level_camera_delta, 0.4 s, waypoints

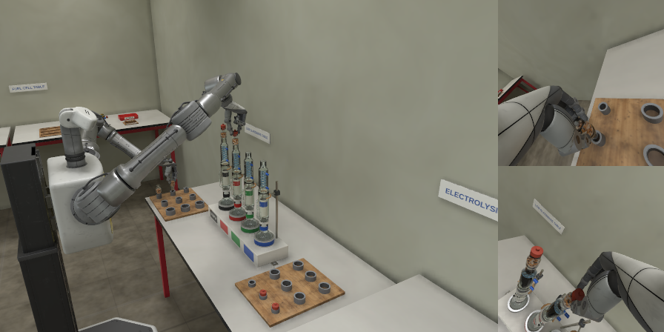R -70 440 1627, -2 100 -1, 76 2 65, 12, tips 15 30 134, 17 68 136, 7 49 67, -11 47 60. L -456 821 2004, 0 100 0, -32 0 -95, 22, tips 15 -31 134, 26 -69 135, 7 -69 135, -11 -47 60. Base. Camera 924, -1 35 94, 100 2 0

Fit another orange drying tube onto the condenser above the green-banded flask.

R499466494500500500514t498490500i499512500m500499505r500498506 L527437457500502500485t501483495i499509498m500508497r500500500 B500500500
